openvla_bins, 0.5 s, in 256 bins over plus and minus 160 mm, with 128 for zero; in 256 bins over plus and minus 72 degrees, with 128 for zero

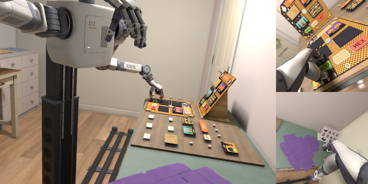R -36 -143 655, -10 96 26, 82 23 -52, 96, tips 15 -12 123, 21 106 124, 4 106 125, -13 107 122, -28 104 102. L 126 50 1714, -10 96 26, -98 -14 13, 36, tips 15 -21 125, 23 -72 125, 6 -72 125, -10 -40 66, -21 -39 59. Base. Camera 517, 10 -96 -26

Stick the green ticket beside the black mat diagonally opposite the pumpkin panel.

128 128 128 128 128 128 255 128 128 128 128 128 128 128 128 128 128 128 128 128 128 128 148 127 127 126 132 114 97 128 128 128 128 128 128 128 128 128 128 128 128 128 128 128 128 128 128
